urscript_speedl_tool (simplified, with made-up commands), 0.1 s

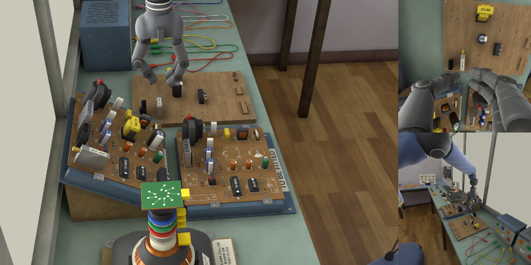R -75 694 1060, 1 100 -1, 99 -1 12, 19, tips 0 -21 177, 15 20 178, -15 21 178. Base. Camera 1591, 2 64 77, 100 -3 0

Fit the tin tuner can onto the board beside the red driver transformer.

speedl(in_tool([0.055, -0.018, 0.162, 0.00, 0.00, 0.00]), a=5)
rq_move(224)
set_thumb([0.000, 0.000, 0.000])
set_index([0.000, 0.000, 0.000])
set_middle([0.000, 0.000, 0.000])
set_base([0.000, 0.000, 0.00])
